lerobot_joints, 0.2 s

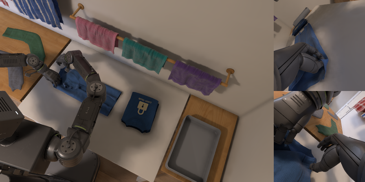R joints 76 3 -92 55 105 -45 -40, 576 121 849, 1 7 -100, 18 98 7, 49, tips 12 9 104, 18 70 105, 3 70 105, -11 70 102, -24 72 92. L joints 84 48 -112 96 126 -45 -75, 457 136 815, -1 -4 -100, 17 98 -4, 0, tips 16 -41 101, 22 -50 105, 3 -43 103, -10 -43 102, -23 -44 92. Torso joints 688. Base. Camera 7 -435 1999, 43 5 -90, 28 -96 8
{"right_j1.pos": 76.4, "right_j2.pos": 3.5, "right_j3.pos": -91.9, "right_j4.pos": 55.0, "right_j5.pos": 105.4, "right_j6.pos": -44.9, "right_j7.pos": -39.5, "right_grip.pos": 61, "right_thumb_x.pos": 12.4, "right_thumb_y.pos": 8.6, "right_thumb_z.pos": 104.5, "right_index_x.pos": 18.0, "right_index_y.pos": 69.8, "right_index_z.pos": 105.5, "right_middle_x.pos": 3.3, "right_middle_y.pos": 70.2, "right_middle_z.pos": 105.1, "right_ring_x.pos": -10.9, "right_ring_y.pos": 70.3, "right_ring_z.pos": 102.1, "right_little_x.pos": -23.6, "right_little_y.pos": 72.4, "right_little_z.pos": 91.9, "left_j1.pos": 84.5, "left_j2.pos": 47.8, "left_j3.pos": -111.6, "left_j4.pos": 95.8, "left_j5.pos": 125.7, "left_j6.pos": -45.5, "left_j7.pos": -75.3, "left_grip.pos": 0, "left_thumb_x.pos": 16.1, "left_thumb_y.pos": -40.6, "left_thumb_z.pos": 100.8, "left_index_x.pos": 21.7, "left_index_y.pos": -50.4, "left_index_z.pos": 105.4, "left_middle_x.pos": 3.2, "left_middle_y.pos": -43.3, "left_middle_z.pos": 103.5, "left_ring_x.pos": -10.4, "left_ring_y.pos": -42.6, "left_ring_z.pos": 102.4, "left_little_x.pos": -23.2, "left_little_y.pos": -44.3, "left_little_z.pos": 91.9, "t1.pos": 688.4, "forward.pos": 0.0, "left.pos": 0.0, "turn_left.pos": 0.0}

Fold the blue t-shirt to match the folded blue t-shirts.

{"right_j1.pos": 75.6, "right_j2.pos": 4.7, "right_j3.pos": -91.8, "right_j4.pos": 56.6, "right_j5.pos": 105.2, "right_j6.pos": -43.9, "right_j7.pos": -39.6, "right_grip.pos": 61, "right_thumb_x.pos": 12.5, "right_thumb_y.pos": 8.5, "right_thumb_z.pos": 104.5, "right_index_x.pos": 17.9, "right_index_y.pos": 69.4, "right_index_z.pos": 105.5, "right_middle_x.pos": 3.4, "right_middle_y.pos": 69.8, "right_middle_z.pos": 105.1, "right_ring_x.pos": -10.8, "right_ring_y.pos": 70.6, "right_ring_z.pos": 102.1, "right_little_x.pos": -23.5, "right_little_y.pos": 72.5, "right_little_z.pos": 91.9, "left_j1.pos": 84.4, "left_j2.pos": 47.7, "left_j3.pos": -111.6, "left_j4.pos": 95.7, "left_j5.pos": 125.6, "left_j6.pos": -45.4, "left_j7.pos": -75.3, "left_grip.pos": 0, "left_thumb_x.pos": 16.9, "left_thumb_y.pos": -59.9, "left_thumb_z.pos": 89.2, "left_index_x.pos": 16.8, "left_index_y.pos": -32.2, "left_index_z.pos": 97.4, "left_middle_x.pos": 3.5, "left_middle_y.pos": -39.9, "left_middle_z.pos": 100.6, "left_ring_x.pos": -10.4, "left_ring_y.pos": -42.6, "left_ring_z.pos": 102.5, "left_little_x.pos": -23.1, "left_little_y.pos": -44.3, "left_little_z.pos": 91.9, "t1.pos": 688.4, "forward.pos": 0.0, "left.pos": 0.0, "turn_left.pos": 0.0}
